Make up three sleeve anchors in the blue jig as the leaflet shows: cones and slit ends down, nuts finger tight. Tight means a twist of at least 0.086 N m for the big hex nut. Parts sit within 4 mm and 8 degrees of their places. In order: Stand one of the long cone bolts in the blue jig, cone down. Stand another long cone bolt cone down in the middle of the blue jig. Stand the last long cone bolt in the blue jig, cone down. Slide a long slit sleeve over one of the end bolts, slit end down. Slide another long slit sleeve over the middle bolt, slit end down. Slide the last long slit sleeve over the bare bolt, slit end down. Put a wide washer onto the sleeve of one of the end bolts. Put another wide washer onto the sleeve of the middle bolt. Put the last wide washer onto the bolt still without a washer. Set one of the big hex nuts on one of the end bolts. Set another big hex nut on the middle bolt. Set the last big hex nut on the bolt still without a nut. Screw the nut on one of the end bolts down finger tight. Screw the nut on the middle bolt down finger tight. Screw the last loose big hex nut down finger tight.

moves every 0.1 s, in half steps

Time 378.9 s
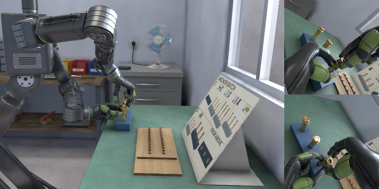C513 R485582549500600500583500556030t515524624i523569626m507569625r490540566l479539559e472499467 L482593548597514479479500402012t515469624i523442625m507441625r490457556l478458551e409580603

R500498498502500500500e491518482
Rt500505500i500493500m500495500e494512486
Rt500506500i500493500m500495500
Rt500506500i500493500m500495500
Rt500501500i500498499m500495500
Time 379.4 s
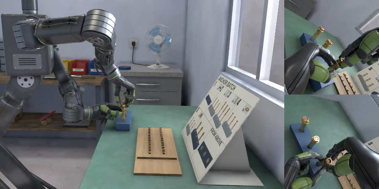C513 R485582548500600501583500556015t515530625i524560627m507561625r490540566l479539559e471501465 L482593548597514479479500402012t515469624i523442625m507441625r490457556l478458551e409581603

Rt500500499m500495500
R498498500500506500500m500495500
R498500502498540500500
R496500504498578500500t501511498i499495499m499497498r500500499
R494498506498598500500t502519495i499492498m499495497r500500497l500500498
